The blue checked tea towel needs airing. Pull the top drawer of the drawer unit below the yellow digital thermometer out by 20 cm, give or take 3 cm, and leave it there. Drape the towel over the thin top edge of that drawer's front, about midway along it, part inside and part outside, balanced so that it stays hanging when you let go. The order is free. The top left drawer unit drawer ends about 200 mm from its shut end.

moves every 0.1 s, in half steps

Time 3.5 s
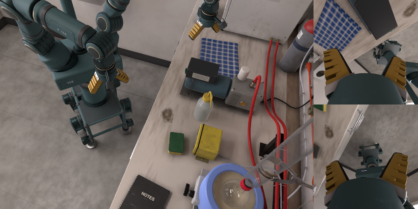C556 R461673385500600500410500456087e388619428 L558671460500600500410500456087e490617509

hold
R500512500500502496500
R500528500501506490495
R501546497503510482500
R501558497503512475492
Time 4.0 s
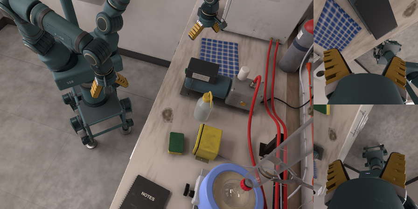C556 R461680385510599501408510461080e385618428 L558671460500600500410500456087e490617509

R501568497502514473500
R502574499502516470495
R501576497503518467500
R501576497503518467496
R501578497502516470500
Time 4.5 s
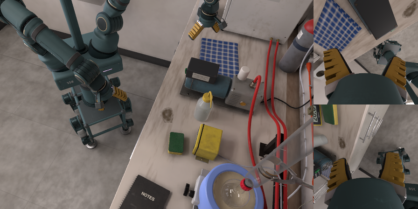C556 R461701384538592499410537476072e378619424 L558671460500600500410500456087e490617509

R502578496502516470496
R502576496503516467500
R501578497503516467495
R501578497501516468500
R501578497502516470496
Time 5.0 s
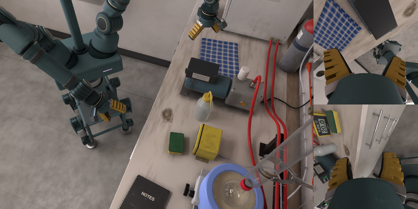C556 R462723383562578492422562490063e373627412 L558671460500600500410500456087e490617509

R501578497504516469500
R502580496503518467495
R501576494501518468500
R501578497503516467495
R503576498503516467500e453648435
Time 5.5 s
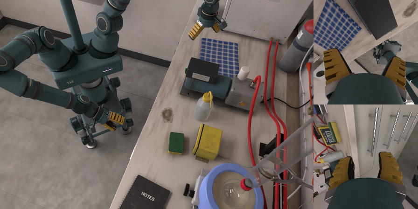C556 R462744382580557483443582503056e360657388 L558671460500600500410500456087e490617509

R502576496501516468496e460652452
R502572499502516470500
R501560497502514473497
R499550498500510478500
R500538500500508486500
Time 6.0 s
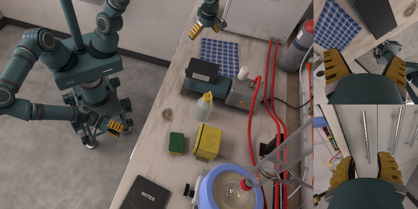C556 R462761382589537472465593510051e350695381 L558671460500600500410500456087e490617509

R500524500502506492500
hold
hold
hold
R504502500500500500497
R520508494
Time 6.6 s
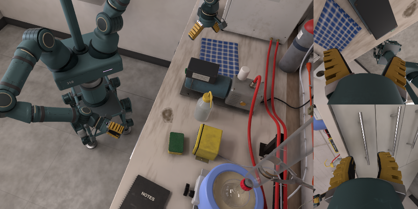C556 R462763382589535471467594511051e349701381 L558671460500600500410500456087e490617509

R538516490
R556522483
R565526479499498498492
R565526479
R557524482498500501497
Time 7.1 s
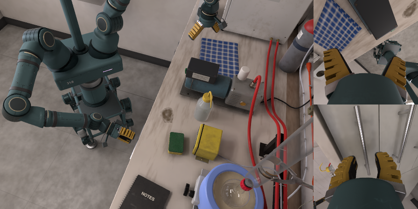C556 R477769377590534471468594511043e362709381 L558671460500600500410500456087e490617509

R546516487
R534512490
R517506494
hold
hold
R500500500500500500460
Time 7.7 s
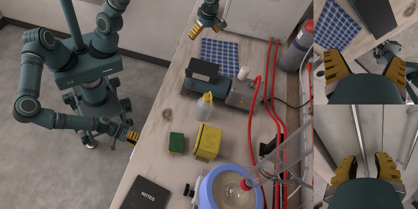C556 R485772374589534471467594510042e369711381 L558671460500600500410500456087e490617509

R500500500500500500460
R500500500500500500460
hold
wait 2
R500500500500500500474
hold
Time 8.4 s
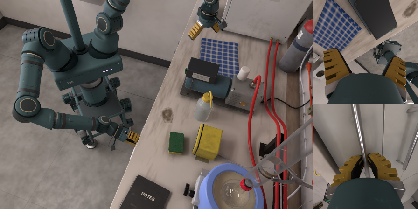C556 R485771374589534471467594510010e369711381 L558671460500600500410500456087e490617509

hold
hold
hold
hold
hold
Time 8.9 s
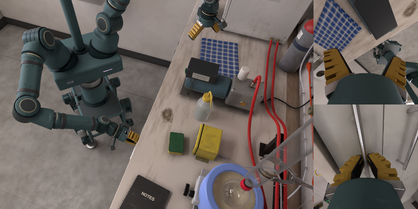C556 R485771374589534471468594510010e369711381 L558671460500600500410500456087e490617509

R489504505
R467504512
R439504520
R411504528
R395508532
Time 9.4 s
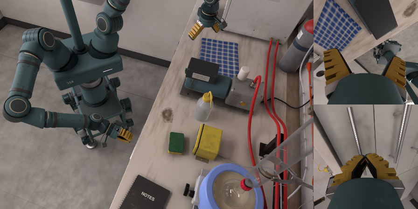C556 R471771379589534471468594510000e359711381 L557671460500600500410500456087e490617509

R500500500500500500500
hold
hold
R494500499 L496498500
L496496500
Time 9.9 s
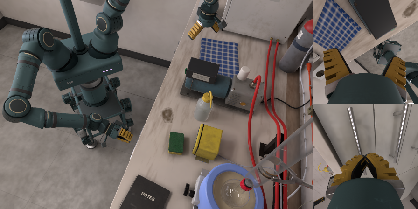C556 R474771378590533470468594510000e359711381 L557671460500600500410500456087e490617509

R502502499500500500536
hold
hold
hold
hold
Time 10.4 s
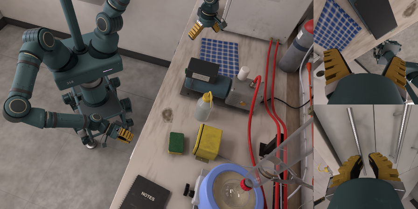C556 R474772378589533470468594510028e359711381 L558671460500600500410500456087e490617509

hold
hold
R509498496498500497500
R528494492497500492500
R542496487498500489500
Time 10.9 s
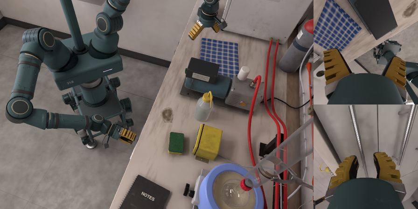C556 R478771377591530470472596509038e360713381 L558671460500600500410500456087e490617509

R547500484498500489500
R543506486
R536508489
R520506494
R506502498
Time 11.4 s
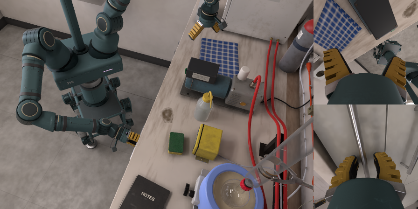C556 R487772374592526470475597509038e368720383 L558671460500600500410500456087e490617509

hold
R500498500500500500462
hold
R500500500
hold
hold
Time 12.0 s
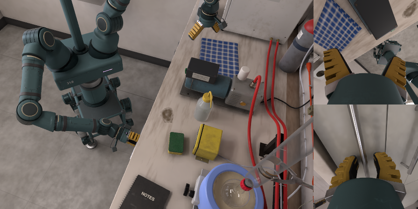C556 R487772374592526470475597509035e368720383 L558671460500600500410500456087e490617509

hold
hold
hold
hold
hold
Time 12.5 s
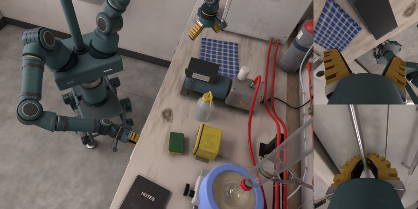C556 R488772374592526470475597508000e368720383 L558671460500600500410500456087e490617509

hold
R494500502
R489500502
R484500505
R480500506
R474500507
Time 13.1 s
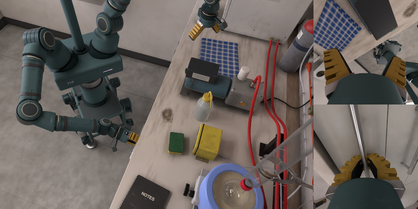C556 R487772374592526470475597508001e367720383 L558671459500600500410500456087e490617509

R466502510
R452502514
R438502518
R426502522
R420500523
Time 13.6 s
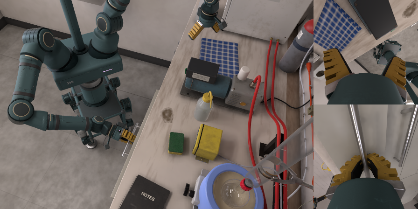C556 R476772378592526470475597508000e357719383 L558671460500600500410500456087e490617509

R414500525
R406500527
R400500529
R403500527
R414500525
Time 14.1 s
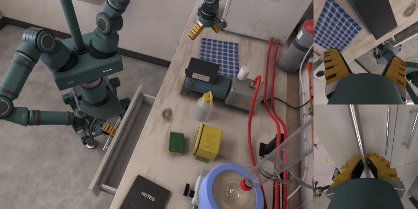C556 R452772386592526470475597509000e334718387 L558671460500600500410500456087e490617509

R425500520
R445500514
R462500508
R481500503
R490500499
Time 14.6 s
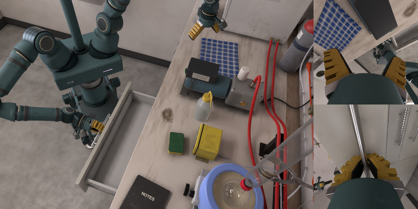C556 R439772390592526470475597508000e322717392 L558671460500600500410500456087e490617509

hold
hold
R500500500
hold
hold
hold
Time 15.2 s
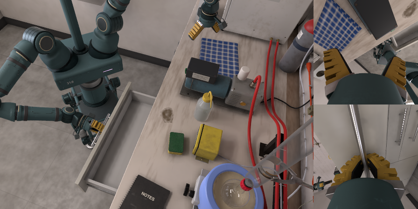C556 R439772390592526470475597508000e322717392 L558671460500600500410500456087e490617509

R500500500500500500540 L517508515500492500500
R500500500500500500540 L536518529500482500500
R500500500500500500540 L554526544500474500500
R500500500500500500540 L565532549500468500500
R500500500500500500540 L566538548500466500500
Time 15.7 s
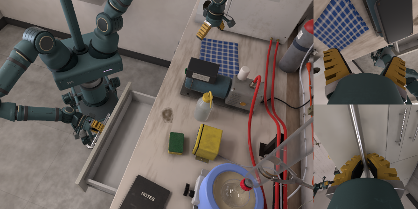C556 R439772390592526470475597508000e322717392 L569676468500600500420500440087e495620508

R496498500500500500540 L565548542500464500500
R477494505500500500540 L564560533500462500500
R455488512500500500516 L559568517500462500500
R434482512 L551576505501464497500
R421478503 L549584499501462497500
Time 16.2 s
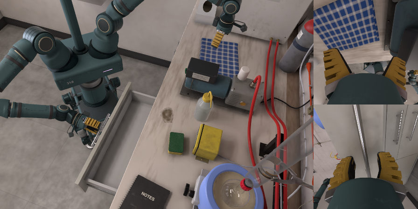C556 R429770392592526470475596509051e312714397 L586694475500600500446500416087e507631503

R424476475 L545586492500462500500
R429476446 L545590488500464500500
R442480432 L539578487499470498500
R450482430499498498500 L531566489499474498500
R458486439500500500500 L522546493499480498500
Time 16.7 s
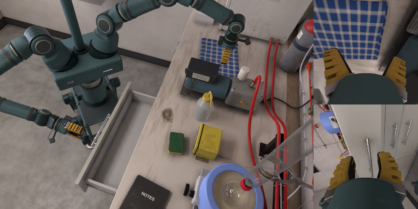C556 R412763379592526471476597508051e293716416 L597716472499600500475500403087e519646496

R463492450 L511526495502490499500
R471492459 L508516497502494499500
R473492462 L508514497500494500500
R474490460 L506512498
R461486439 L503510498500498500500
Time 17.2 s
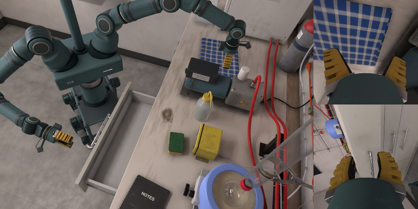C556 R402761366592526470475596508051e292738433 L599721472499600500482500402087e521650494

R451484427e515528505
R452484429e515522497 L499498498
R461486439
R471488455
R481492470
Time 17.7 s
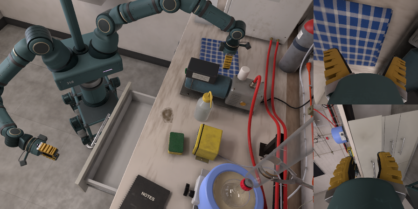C556 R391757349592526470475596508051e295742431 L600721471500600500483500401087e521650494

R491496487
hold
R500500500
hold
L499506503
L500524504
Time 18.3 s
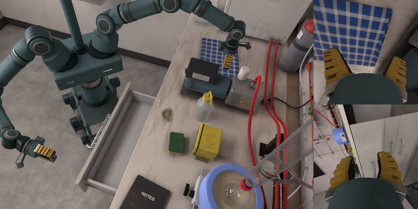C556 R389756347592526470475596508051e295742431 L599722471500600500483500401087e521651494

L499546506
L499562506
L498568508
L498566508499500498500
L498558508
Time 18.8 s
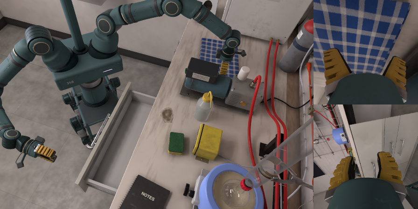C556 R389756347592526470475596508051e295742431 L599738473500600500483500401087e524656494

L500546507
L500534504
L498520501
L498512501
R502502499 L500512500
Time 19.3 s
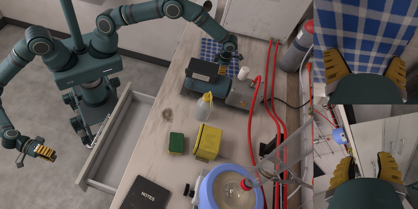C556 R389756348592526470475596508051e295742431 L599745474501600499483499401087e526659494

L500510500501500502500
L500508500
hold
hold
L500508500501500502490
L500510500501500502490
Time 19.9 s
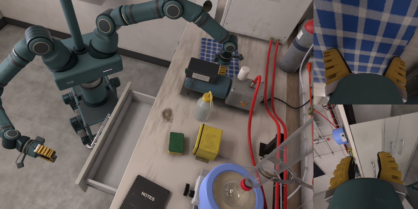C556 R389756347592526470475596508051e295742430 L599745474500600499483499402087e526659494

L500508500502500499490
hold
hold
L498514501501500502490
L498512501
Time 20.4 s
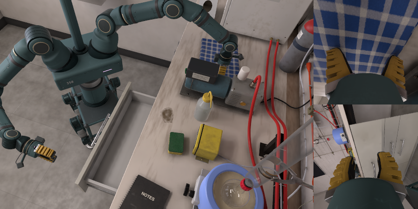C556 R389756347592526470475596508051e295742430 L599744474501600499483499402083e526658494

hold
L499510503
L499510503
L500514500501500502490
L500512500501500502490
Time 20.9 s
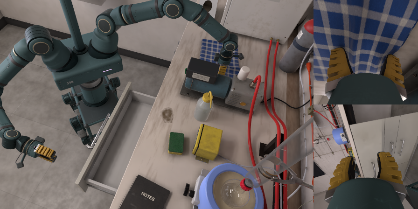C556 R389756347592526470475597508051e295742430 L599743474501600499482499402072e525658494

L498514501501500502490
L498512501501498502490
L498512501501500502490
L498512501
L498514501503500501490
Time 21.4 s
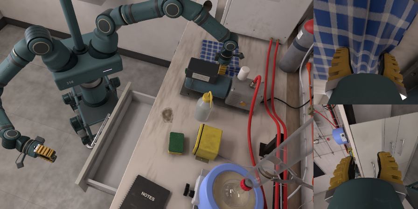C556 R389756347592526470475597508051e295742430 L599742474501600499482499402064e525658494

L498512501503498501490
L499514503501500502490
L499512503501500502490
L499512503501500502490
L500512500501500502490
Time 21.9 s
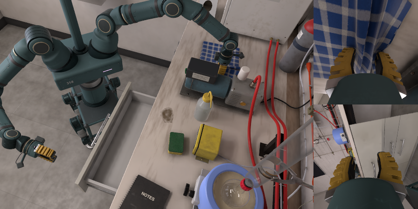C556 R389756347592526470475596508051e295742430 L599742474501600499483499402043e525657494

L500512500501500502490
L500510500501500502490
L499510498501500502494
hold
L497510499500500500490
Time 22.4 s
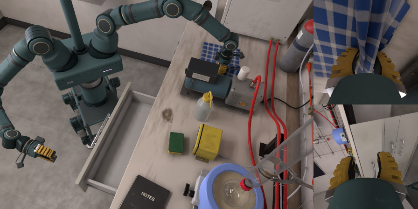C556 R389756347592526470475596508051e295742430 L599742474500600500483500402031e525657494

L497510499500500500490
L499510498500500500490
L499510498501500502490
L500508500499500503491
L500510500498500501491
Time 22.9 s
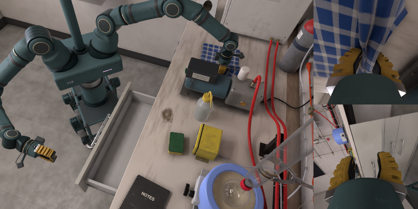C556 R389756347592526470475596508051e295742430 L599741474500600500482500402015e525657494

L500510500500500500494
L500510500500500500494
L500510500501500502495
hold
hold
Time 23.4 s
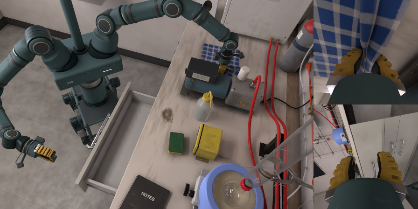C556 R389756347592526470475596508051e295742430 L599741474500600499482499402011e525657494

hold
L500484500
L500462500
L500438500
L497418502
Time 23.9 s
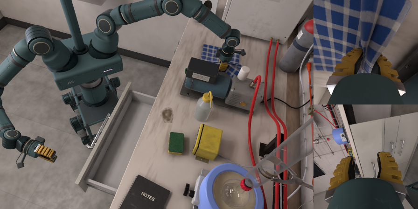C556 R390756347592526470475596508051e295742430 L599734474500600500482500402009e523653495

L484408508500506500500
L469408515500512500500
L455414519500518500500
L444418524500524500500
L436428529501526502500
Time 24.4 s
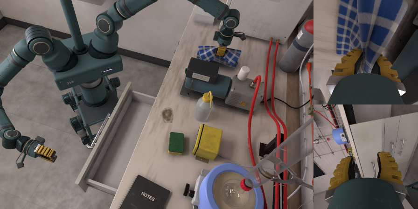C556 R390756347592526470475596508051e295742430 L590710479501600500470500405009e512636501

L432432532501528502500
L431434533501530502500
L429434534501530502500
L429436534498528501490
L432438532498528501500
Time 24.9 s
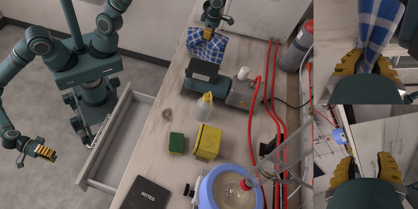C556 R390756347592526470475596508051e295742430 L571691488501600499446500416009e493619514

L437442528501526502500
L446450523501522502500
R500500500 L461464518501516502500
L475476513501512502500
L487488506
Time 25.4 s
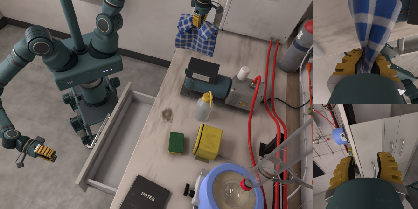C556 R389756347592526470475596508051e295742431 L558679494500600500431500428006e480613522

hold
L500500500
hold
L500500500500502500500
hold
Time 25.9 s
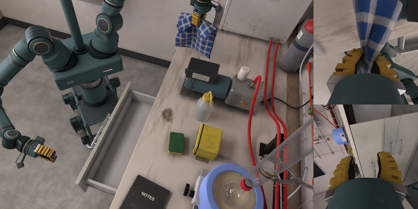C556 R389756347592526470475596508051e295742431 L557679494500600500430500428006e479613522

hold
hold
hold
hold
hold
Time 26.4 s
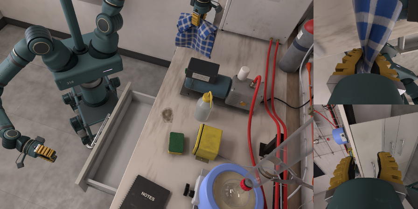C556 R389756347592526470475596508051e295742431 L557679494500600500430500428006e479613522

hold
hold
hold
hold
hold
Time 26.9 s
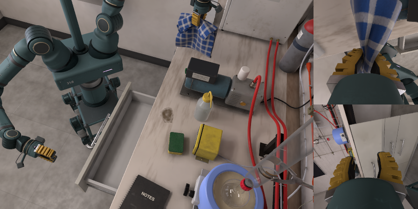C556 R389756347592526470475596508051e295742431 L557679494500600500430500428006e479613522

hold
hold
hold
hold
L476498496500506500500
